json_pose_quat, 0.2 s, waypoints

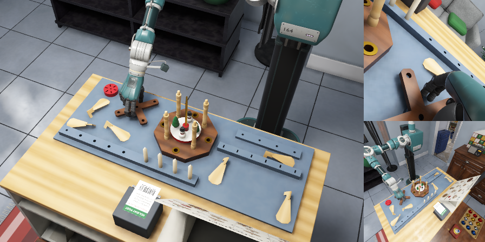R 456 -476 834, -1 -1 -100, 100 3 -1, 62, tips 15 8 125, 24 85 126, 6 85 126, -10 41 66, -21 39 59. Base. Camera 1282 65 1948, -58 -25 -78, -40 92 1
{"arm": {"position": [0.456, -0.476, 0.834], "rotation": [0.002, 0.697, 0.717, -0.008], "gripper": 0.062, "thumb": [0.015, 0.008, 0.125], "index": [0.024, 0.085, 0.126], "middle": [0.006, 0.085, 0.126], "ring": [-0.010, 0.041, 0.066], "little": [-0.021, 0.039, 0.059]}, "base": [0.000, 0.000, 0.000]}

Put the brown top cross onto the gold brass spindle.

{"arm": {"position": [0.455, -0.476, 0.835], "rotation": [0.000, 0.696, 0.718, -0.008], "index": [0.023, 0.085, 0.126], "middle": [0.006, 0.086, 0.126]}}
